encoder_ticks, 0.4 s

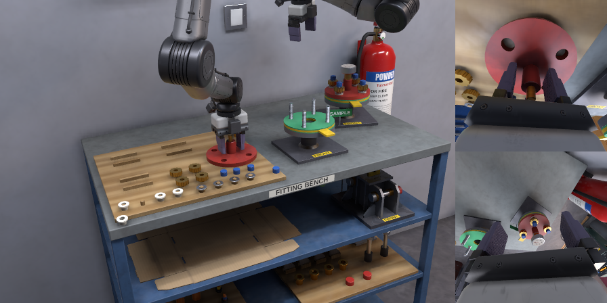R joints 8 22 -22 112 15 -108 0, 417 -243 292, 10 -13 -99, 43 -89 16, 94. L joints -13 21 -41 91 7 -68 38, 200 156 44, 0 0 -100, -7 -100 0, 48. Torso joints 716. Base. Camera -942 685 609, 83 -37 -42, -44 -90 -6
2141,2301,1795,3323,2223,818,2053,94,1899,2281,1583,3083,2125,1278,2482,48,716,0,0,2048

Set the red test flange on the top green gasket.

2141,2301,1795,3323,2223,818,2052,94,1899,2281,1583,3083,2125,1278,2482,3,716,0,0,2048
